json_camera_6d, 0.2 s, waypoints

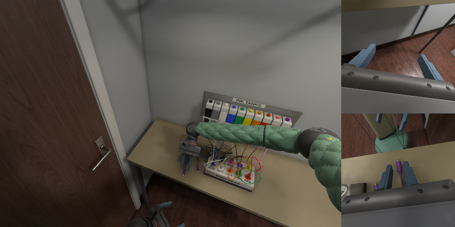R 79 289 872, -23 97 -5, -95 -21 25, 26. L 21 476 765, 74 8 67, 52 55 -65, 100. Base. Camera 1672, 0 -76 -65
{"right": {"position": [0.079, 0.289, 0.872], "rotation": [-0.231, -0.107, -0.967, -0.946, -0.209, 0.249], "gripper": 0.026}, "left": {"position": [0.021, 0.476, 0.765], "rotation": [0.425, -0.828, -0.367, 0.520, 0.555, -0.649], "gripper": 0.100}, "base": [0.000, 0.000, 0.000]}

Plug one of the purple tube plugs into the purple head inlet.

{"right": {"position": [0.077, 0.300, 0.876], "rotation": [-0.231, -0.106, -0.967, -0.946, -0.210, 0.249], "gripper": 0.026}, "left": {"position": [0.022, 0.476, 0.766], "rotation": [0.424, -0.828, -0.367, 0.520, 0.555, -0.649], "gripper": 0.100}, "base": [0.000, 0.000, 0.000]}
